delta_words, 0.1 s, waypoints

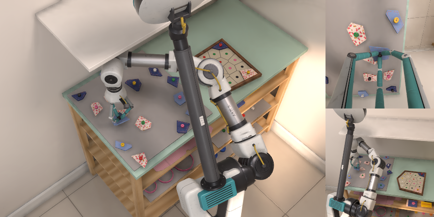R -181 1385 944, 0 100 0, -100 0 -10, 10, tips 0 -11 199, 10 6 199, -10 6 199. Base. Camera 1445, 0 81 58, 100 0 0

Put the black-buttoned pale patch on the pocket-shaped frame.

R right 69 up 2 away 41 ccw 1 close 10t500507498i491494496m509494496 B500500500
